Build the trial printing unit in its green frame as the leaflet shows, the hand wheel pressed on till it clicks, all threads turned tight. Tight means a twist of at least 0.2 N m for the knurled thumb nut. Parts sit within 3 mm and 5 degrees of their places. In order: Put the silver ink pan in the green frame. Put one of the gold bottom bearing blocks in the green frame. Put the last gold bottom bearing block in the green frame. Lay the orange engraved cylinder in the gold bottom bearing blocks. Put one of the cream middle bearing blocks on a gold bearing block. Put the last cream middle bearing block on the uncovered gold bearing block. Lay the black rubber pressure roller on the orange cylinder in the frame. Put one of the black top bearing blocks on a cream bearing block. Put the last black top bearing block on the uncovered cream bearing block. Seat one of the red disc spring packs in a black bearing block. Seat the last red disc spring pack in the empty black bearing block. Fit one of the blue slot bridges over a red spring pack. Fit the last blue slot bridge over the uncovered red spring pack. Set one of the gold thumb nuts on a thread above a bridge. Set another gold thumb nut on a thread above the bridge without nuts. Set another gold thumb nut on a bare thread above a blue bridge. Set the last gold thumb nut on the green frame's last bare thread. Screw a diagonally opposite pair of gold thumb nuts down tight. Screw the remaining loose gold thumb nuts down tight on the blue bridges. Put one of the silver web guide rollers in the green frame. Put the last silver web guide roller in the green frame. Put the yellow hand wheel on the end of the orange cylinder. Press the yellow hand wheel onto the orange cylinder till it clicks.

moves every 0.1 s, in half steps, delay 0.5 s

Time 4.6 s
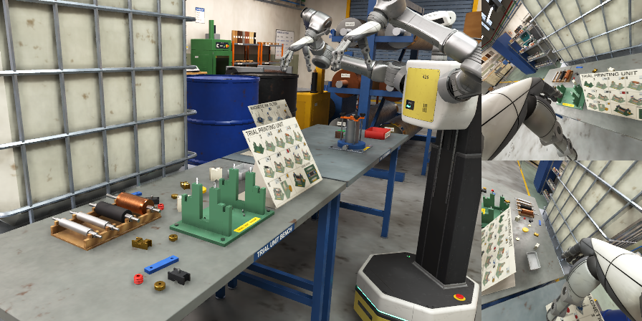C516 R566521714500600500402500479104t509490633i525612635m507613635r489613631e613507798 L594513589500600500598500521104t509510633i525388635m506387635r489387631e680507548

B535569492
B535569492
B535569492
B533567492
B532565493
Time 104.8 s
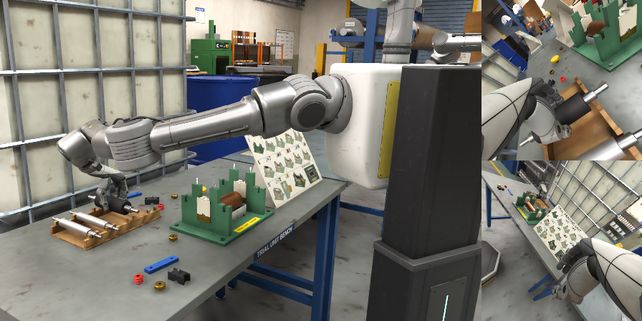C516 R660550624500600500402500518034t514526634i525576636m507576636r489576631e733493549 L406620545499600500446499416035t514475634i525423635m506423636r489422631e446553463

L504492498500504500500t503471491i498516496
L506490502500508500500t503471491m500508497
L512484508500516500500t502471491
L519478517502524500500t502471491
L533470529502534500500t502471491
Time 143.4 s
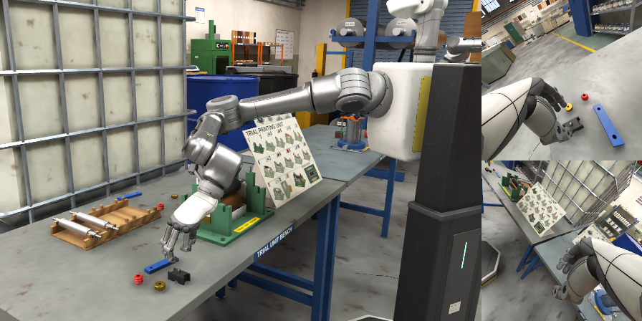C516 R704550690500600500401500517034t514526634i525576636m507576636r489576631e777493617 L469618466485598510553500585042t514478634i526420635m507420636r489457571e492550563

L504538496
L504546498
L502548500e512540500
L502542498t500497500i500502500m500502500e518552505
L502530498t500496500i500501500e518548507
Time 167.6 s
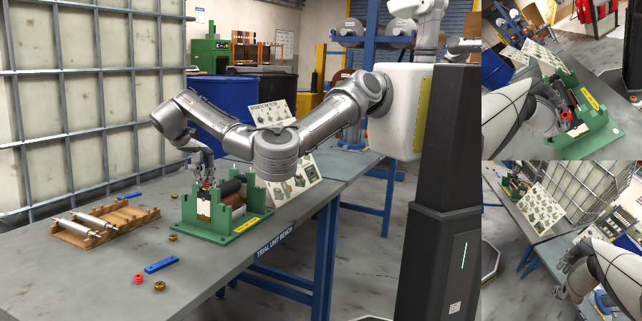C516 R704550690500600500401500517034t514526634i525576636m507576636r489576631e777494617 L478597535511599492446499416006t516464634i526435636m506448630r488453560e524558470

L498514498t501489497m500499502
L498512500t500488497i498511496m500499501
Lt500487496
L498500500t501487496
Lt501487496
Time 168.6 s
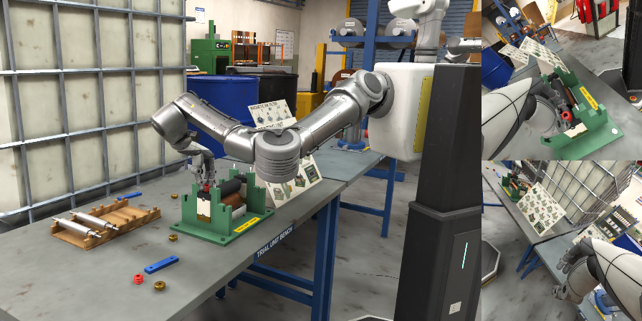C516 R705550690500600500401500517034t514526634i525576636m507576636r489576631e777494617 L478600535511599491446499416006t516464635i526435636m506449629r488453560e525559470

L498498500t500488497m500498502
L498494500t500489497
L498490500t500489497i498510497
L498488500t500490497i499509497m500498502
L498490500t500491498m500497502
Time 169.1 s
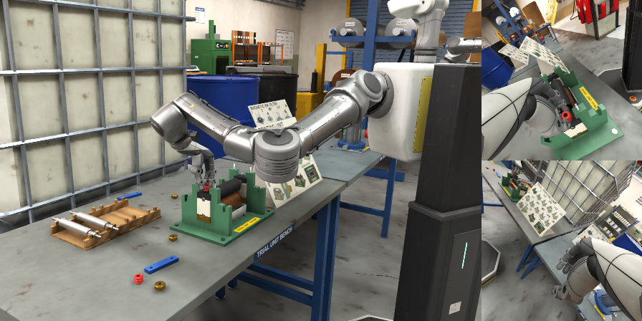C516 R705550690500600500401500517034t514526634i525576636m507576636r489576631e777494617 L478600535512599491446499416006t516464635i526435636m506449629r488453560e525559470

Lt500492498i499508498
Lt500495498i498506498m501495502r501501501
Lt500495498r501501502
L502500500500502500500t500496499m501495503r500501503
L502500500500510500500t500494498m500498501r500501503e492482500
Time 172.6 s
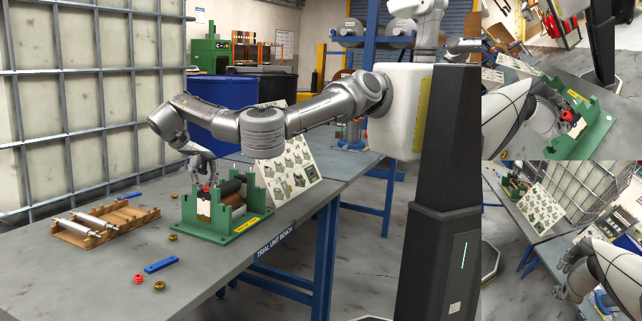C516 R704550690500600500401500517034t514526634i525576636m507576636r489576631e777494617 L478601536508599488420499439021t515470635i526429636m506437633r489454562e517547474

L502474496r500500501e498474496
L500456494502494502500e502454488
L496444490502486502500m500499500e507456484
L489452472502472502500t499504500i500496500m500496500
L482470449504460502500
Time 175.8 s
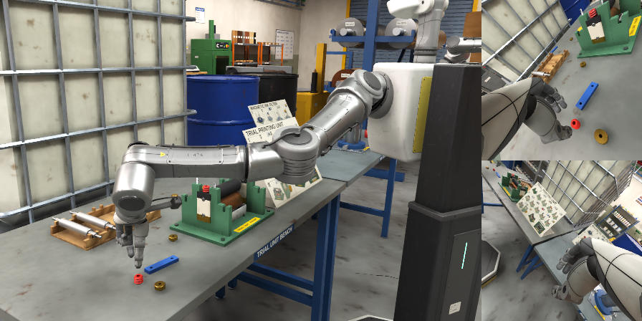C516 R704550690500600500401500517034t514526634i525576636m507576636r489576631e777494617 L445620463500600500541500409038t514476635i526422636m507423635r489457571e533557462

L502544500
L502546500498498500500
L500538500t501497500i500502500m500502500
L502526500t501494499
L502514500t501490498i500504499m500504499r500500498
L502506500t500498500i500501500m500501500r500500501
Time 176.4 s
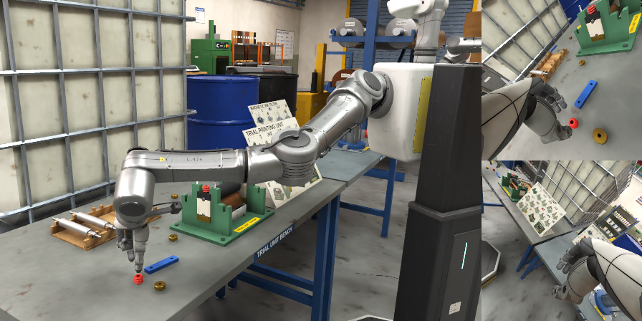C516 R704550690500600500401500517034t514526634i525576636m507576636r489576631e777494617 L445624463500600500541500409038t514476635i526422636m507423635r489457571e533559464

Lt500502500i500501500r500500501
Lr500500501
Lt500500501i500501500m500501500
Lt501495500i500504500m500505500
Lt501491500i500508500m500509500
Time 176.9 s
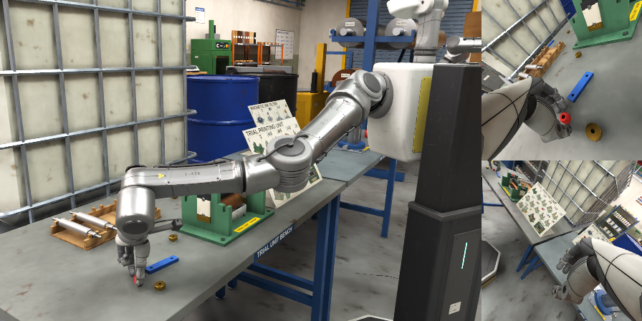C516 R704550690500600500401500517034t514526634i525576636m507576636r489576631e777494617 L445633463500600500542500409030t515471634i526425635m507425635r489457571e531563467

Lt501495500i500510500m500510500
Lt501496500i500505500m500505500
Lt500499500i500504500m500501500
Lt501485495i499506498m499506497r500500499
Lt503471488i498513495m499513493r500500497
Lt504466485i497516494m499516492
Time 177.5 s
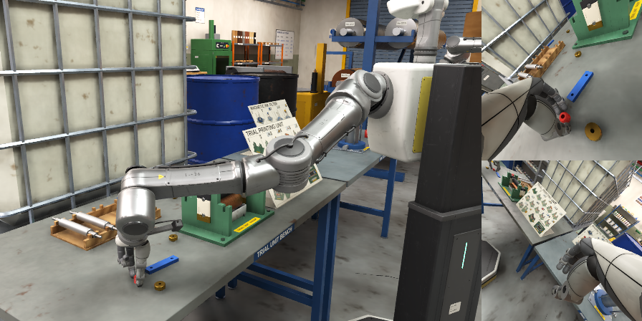C516 R704550690500600500401500517034t514526634i525576636m507576636r489576631e777494617 L445633463500600500542500409023t515468634i526429635m507430635r489457571e531563467

Lt503471487i497515494m499515493r500500497
L502496500t503471488i497517494r500500497
L502488500t502473488m500513494r500500497e500490494
L502480500t502475490i497517494m501512495r500500497e502486490
L502466500t501478491i496515494m501508496r500499497e507478484
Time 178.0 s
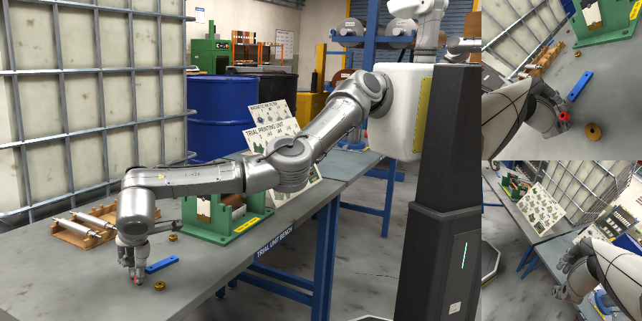C516 R704550690500600500401500517034t514526634i525576636m507576636r489576631e777494617 L445633463500600500542500409012t516463634i526435636m506435635r489457570e531563467

L502456500t500486495i496511496m500504498r500499497e509478482
L500456500t499491498i497510497m500496502r500499497
L500468500t499492498m500494503r500499497
L500482500t499492497i498514495m501496502
Lt499494498i498512496r500499499
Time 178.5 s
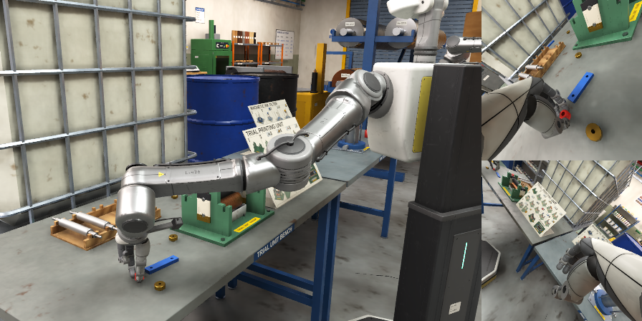C516 R704550690500600500401500517034t514526634i525576636m507576636r489576631e777493617 L445631463500600499541499409009t517461633i527433636m506438634r489457565e531562466

Lt499494498i498511496r500498499
Lt499491497m500501500
L502496502500502500500t500487495i498511496m500502499
L504486504500506500500t500486495
L508472510502512500500t500484495i497512496m500504499
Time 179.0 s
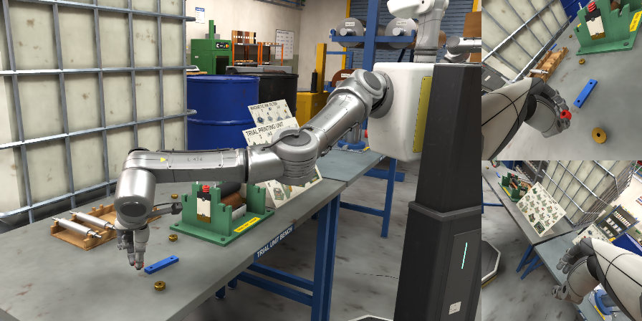C516 R704550690500600500401500517034t514526634i525576636m507576636r489576631e777493617 L445623463500600499542499409010t517461633i526432636m506438634r489455561e533557463

L515450527502524500500t500482494i497514495
L525432545502534500500t501480493i497515495m499505498
L538422567502538500500t501479492i497516494m499505497
L547422586502538498500t501479492i497517494m500505498e527486479
L555430598504538498500t500481493i497517494m500502499e525502485
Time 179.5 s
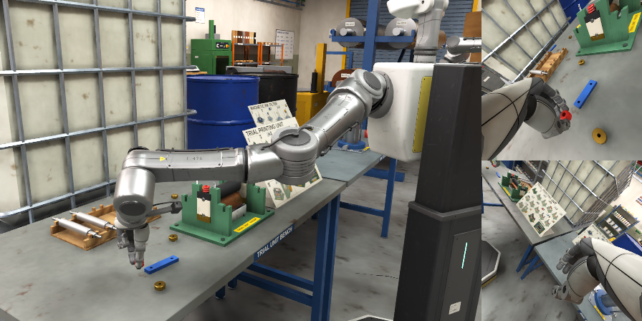C516 R704550690500600500401500517034t514526634i525576636m507576636r489576631e777493617 L445622463500600500540500408010t516462633i527434635m507438634r489453560e533557463

L555438606504536498500t500482493m500501500e520506491
L558448610504532498500t500483494i496514495m500500501e512524498
L558454612502532496500t500485495i496513496m500499501e504528506
L560460612502530496500t499486496e500520506
L558462616504528498500t499488496i498513496e492504506
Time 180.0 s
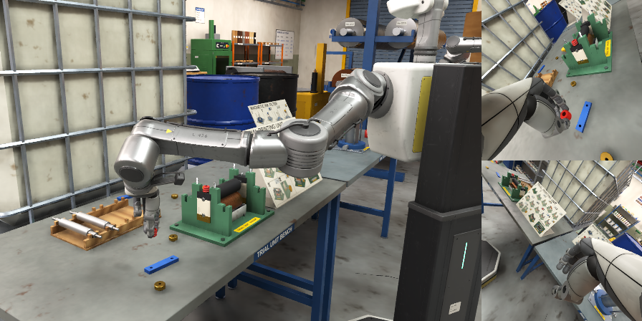C516 R704550690500600500401500517034t514526634i525576636m507576636r489576631e777493617 L452606476500600500514500401008t517461633i526433636m506441633r489453560e538552458

L560466618504528498500t499490497i498513496m501499500
L562468618504528496500t498491497i498512496m501498501
L562472618504530496500t498492498i497511497
L560476618504530496500t498493498i497510497m500498501
L562480620502528498500t498493498
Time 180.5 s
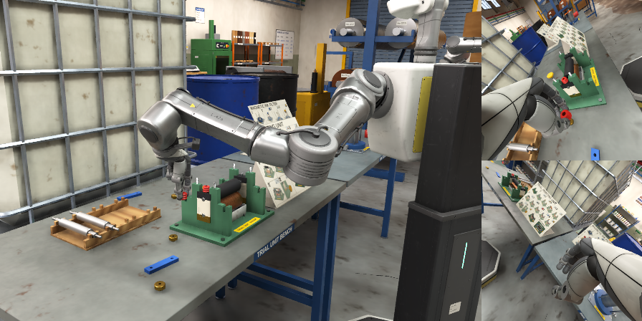C516 R704550690500600500401500517034t514526634i525576636m507576636r489576631e777494617 L467593504501600501484501401009t517461633i526432636m506440634r489453560e541556457

L562482620502526498500t498494498i498509497e451492532
L562486618504520498500t498495498i499508497m500498500e449488536
L562492618504514498500t498495498r500501501e449488538
L560502612t498493498i499509497
L555512602t499488496i498509497m500502499
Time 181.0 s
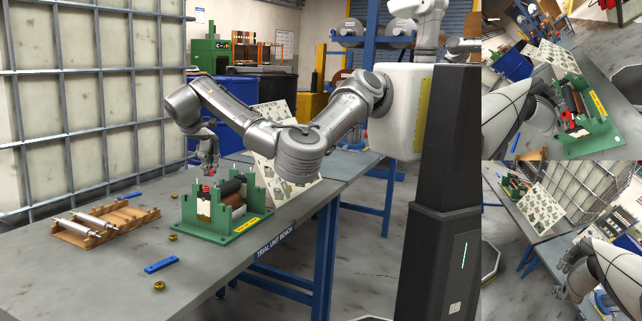C516 R704550690500600500401500517034t514526634i525576636m507576636r489576631e777494617 L483586534502600502460503408010t516462634i526433636m507439635r489453560e535555461

L543526579t500482494i498512496m500508496
L530538555t500480493m499509496
L517544531t500480493i498514496
L508542512504500500500t499481493i497514495m500503499
L502532502t499483494i496515494m500500501r500499499
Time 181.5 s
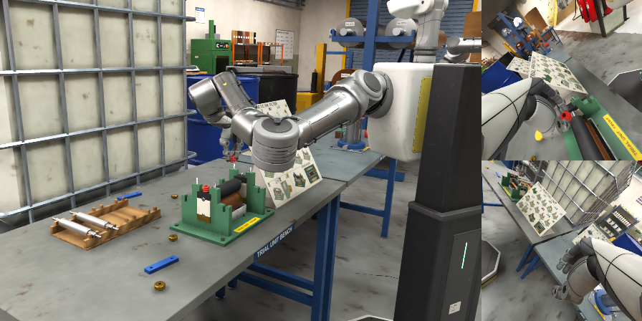C516 R704550690500600500401500517034t514526634i525576636m507576636r489576631e777494617 L498584563503600501446503416012t516464634i526434635m507437635r489454561e522552470

L502520500502500500500t499486495i497513495m501498501
Lt498487496
L502502498t498488496i498512496m500498501
Lt498489496m500498501
L500498498t498490496
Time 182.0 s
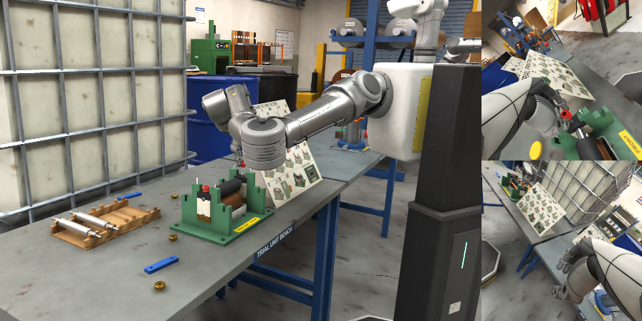C516 R704550690500600500401500517034t514526634i525576636m507576636r489576631e777494617 L505593576504600502446504416007t517461633i527433636m506443632r489454561e518554475

Lt498490497
Lt498489497i497514496
Lt498486496i497515495m501500500
L500498496t498486495
Lt498487496i497512496m500499501
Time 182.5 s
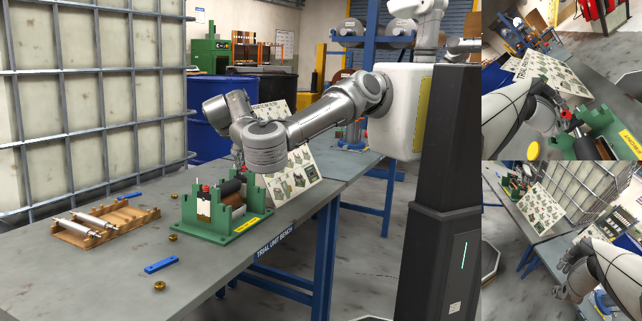C516 R704550690500600500401500517034t514526634i525576636m507576636r489576631e777494617 L505596576504600503446504416008t517462633i527433636m506442633r489453560e518556475

Lt498489496i497511496m500498501
Lt498491497
Lt498492497i498510496m500497501
L500500500t497492498i499510497
L500502500500500498500t498490497i498512496m500498501
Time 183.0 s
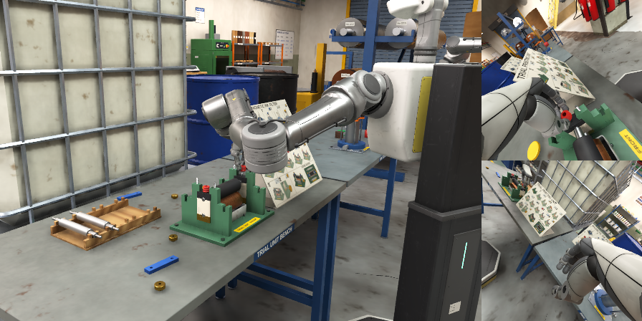C516 R704550690500600500401500517034t514526634i525576636m507576636r489576631e777494617 L505596576504600503446505416009t516462634i526434636m507441633r489453560e518556475

L500506500t498486496i498513496m500502500
L498508500500500498500t498485495m500503499
L498508500t498485495
L500508500t498487496i498512496
L502510498t498488496i498511496m500501500
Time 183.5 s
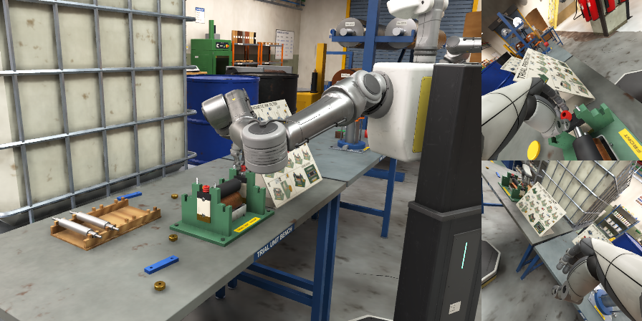C516 R704550690500600500401500517034t514526634i525576636m507576636r489576631e777494617 L505596576504600503446505416011t516463634i526434636m506439634r489453560e518556475

L500510498t498489497m500499501
L500510498t498489497i497510497
L498510500t498490497m500498501
L498508500t498490497
Lt497491497i498509497
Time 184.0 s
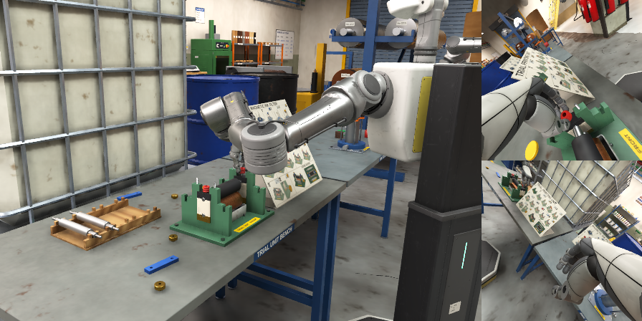C516 R704550690500600500401500517034t514526634i525576636m507576636r489576631e777494617 L505598577505600503446505416010t516463634i526434636m507440634r489453560e518556476

Lt497492498
Lt497492498
Lt497492498
L500500498t497492498m500498501
Lt497492497
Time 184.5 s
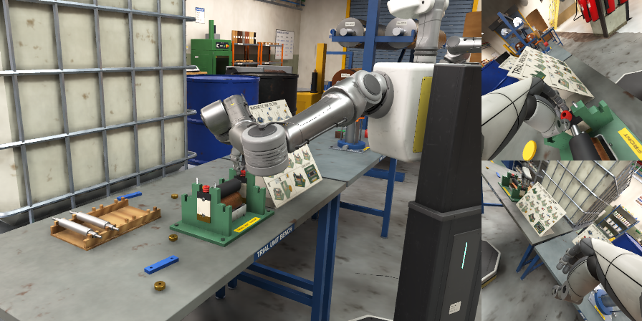C516 R704550690500600500401500517034t514526634i525576636m507576636r489576631e777494617 L505600577505600503446505416010t516463634i526434636m507440634r489453560e519557476

Lt497492497
Lt497492497
Lt498495499i499505499m500499501
Lt500499500i500501500m500501500
Lt500501500i500499500m500499500
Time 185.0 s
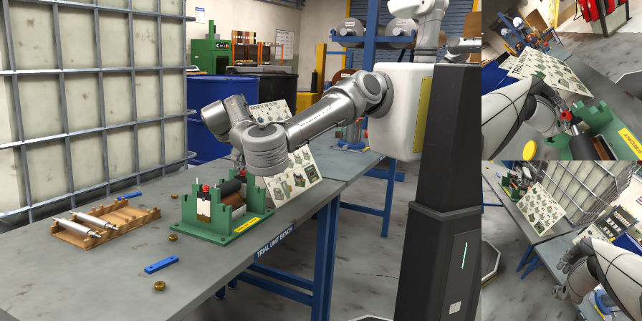C516 R704550690500600500401500517034t514526634i525576636m507576636r489576631e777494617 L505600577505600503446505416011t516463634i526434636m507439634r489453560e519557476

hold
Lt500501500i500499500m500498500
Lt500501500i500499500m500498500
Lt499504500i500496499m500495500
Lt499507500i500493499m500488500r500502504
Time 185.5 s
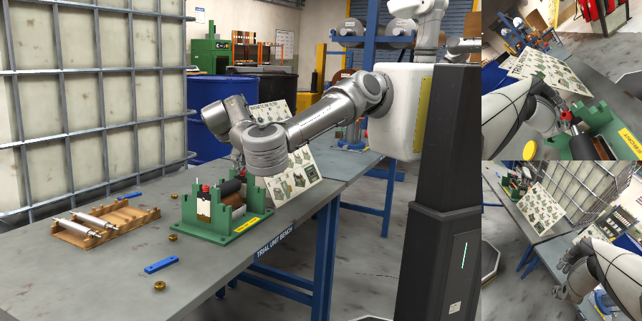C516 R704550690500600500401500517034t514526634i525576636m507576636r489576631e777494617 L505600577505600503446505416012t516464634i526433636m507439635r489453560e519557476

Li500494499m500486500r500501505
Li500497500m500491501r500501506
Lm500498501r500501506
Li500501500r500501505
L500494498m500502500r500502504
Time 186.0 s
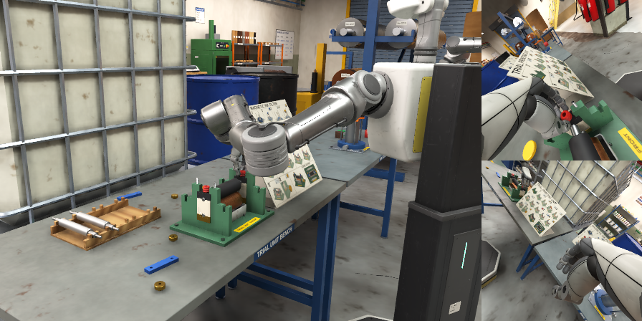C516 R704550690500600500401500517034t514526634i525576636m507576636r489576631e777494617 L505600577505600503446505416016t516466634i526431636m507436635r489453560e519557476

L500484498r500501503
L498472498
L498458500
L500452500
L500456498
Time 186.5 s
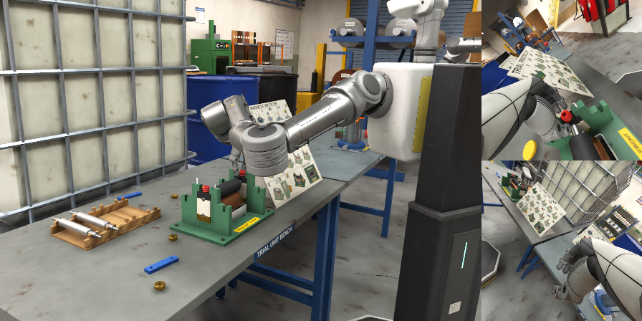C516 R704550690500600500401500517034t514526634i525576636m507576636r489576631e777494617 L505600577505600503446505416031t515472634i526426635m507425635r489455568e519557476

L500470498
L500484498
hold
hold
L500500498500498500500
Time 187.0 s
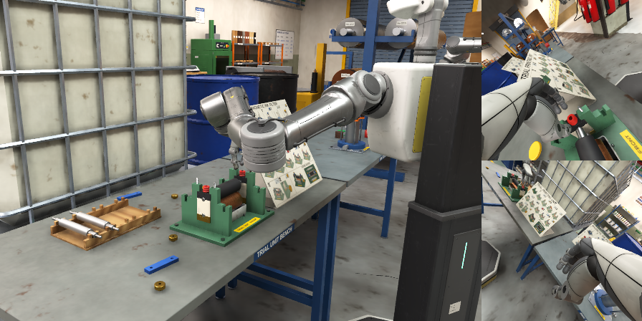C516 R704550690500600500401500517034t514526634i525576636m507576636r489576631e777494617 L505593577505600503446505416030t515472634i526426635m507426635r489456571e517555476

hold
hold
Lt500501500i500499500
Lt499507501i499491502m499508495
Lt496519502i496478503m499522479
